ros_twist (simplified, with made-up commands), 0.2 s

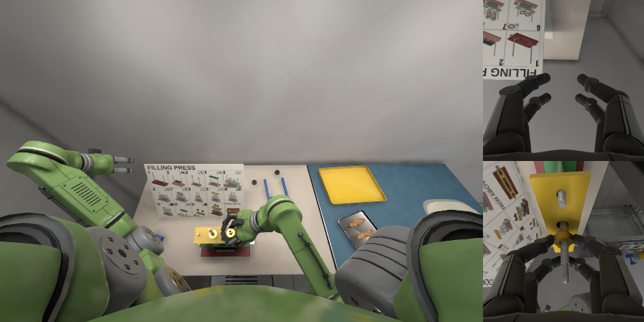R 216 49 1063, -3 62 -79, -100 0 3, 23, tips 19 -19 146, 18 20 146, -18 6 142, -18 -7 142. L 439 460 1152, 50 0 -87, 0 100 0, 41, tips 18 29 147, 18 -29 147, -18 -29 146, -18 29 146. Base. Camera 102 0 1678, 56 0 -83, -1 -100 0

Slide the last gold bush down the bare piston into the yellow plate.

right_twist: {linear: {x: -0.004, y: 0.002, z: -0.065}, angular: {x: 0.03, y: -0.03, z: 0.01}}
right_gripper: {position: 0.008}
right_thumb: {thumb_x: 0.000, thumb_y: 0.000, thumb_z: 0.000}
right_index: {index_x: 0.000, index_y: 0.000, index_z: 0.000}
right_middle: {middle_x: 0.000, middle_y: 0.000, middle_z: 0.000}
right_ring: {ring_x: 0.000, ring_y: 0.000, ring_z: 0.000}
left_twist: {linear: {x: 0.000, y: 0.000, z: 0.000}, angular: {x: 0.00, y: 0.00, z: 0.00}}
left_gripper: {position: 0.042}
left_thumb: {thumb_x: 0.000, thumb_y: 0.000, thumb_z: 0.000}
left_index: {index_x: 0.000, index_y: 0.000, index_z: 0.000}
left_middle: {middle_x: 0.000, middle_y: 0.000, middle_z: 0.000}
left_ring: {ring_x: 0.000, ring_y: 0.000, ring_z: 0.000}
cmd_vel: {linear: {x: 0.000, y: 0.000}, angular: {z: 0.00}}
